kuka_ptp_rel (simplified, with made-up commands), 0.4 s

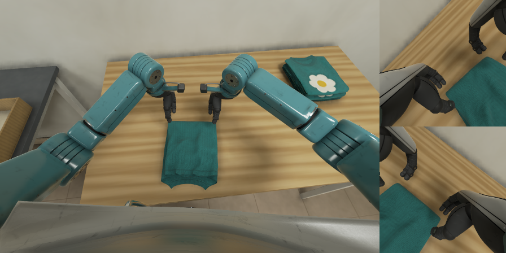R joints 52 19 -59 86 42 -85 51, 477 -65 876, -41 9 -91, 91 8 -41, 46, tips 15 17 124, 21 77 125, 4 77 125. L joints 40 13 -39 89 28 -94 39, 476 90 875, -40 -10 -91, -91 5 40, 46, tips 15 -16 124, 21 -77 126, 4 -77 125. Torso joints 361. Base. Camera 118 3 1401, 51 2 -86, 5 -100 0

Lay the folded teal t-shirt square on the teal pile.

R: PTP_REL {A1 -1.26, A2 -0.68, A3 -0.50, A4 -2.90, A5 -0.42, A6 2.37, A7 -1.18}
L: PTP_REL {A1 -0.77, A2 -0.12, A3 -0.69, A4 -2.84, A5 0.09, A6 2.88, A7 -0.51}
L: GRIP(46.7)
